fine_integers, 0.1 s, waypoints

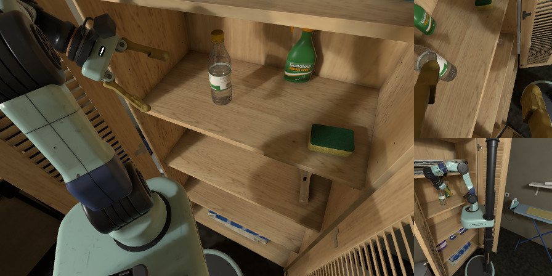R 270 -96 1331, -16 -71 -68, -68 58 -45, 100. Camera -128 -125 1611, 61 -9 -78, -28 -95 -11
26995,-9630,133147,8625,-23957,9368,10000

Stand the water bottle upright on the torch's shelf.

27676,-10223,132859,9602,-22305,10459,10000
